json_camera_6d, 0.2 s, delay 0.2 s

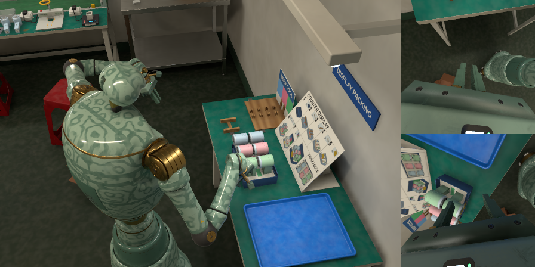R 190 194 1654, 26 38 89, -69 71 -10, 67. L -222 -174 1977, 44 70 57, -24 70 -68, 14. Base. Camera 1489, -2 -70 -71
{"right": {"position": [0.190, 0.194, 1.654], "rotation": [0.671, 0.587, -0.452, -0.693, 0.713, -0.102], "gripper": 0.067}, "left": {"position": [-0.222, -0.174, 1.977], "rotation": [0.866, -0.160, -0.473, -0.241, 0.697, -0.675], "gripper": 0.014}, "base": [0.000, 0.000, 0.000]}

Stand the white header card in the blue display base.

{"right": {"position": [0.190, 0.193, 1.654], "rotation": [0.671, 0.587, -0.453, -0.694, 0.713, -0.104], "gripper": 0.067}, "left": {"position": [-0.221, -0.174, 1.978], "rotation": [0.866, -0.160, -0.473, -0.241, 0.696, -0.676], "gripper": 0.014}, "base": [0.055, 0.067, -0.198]}
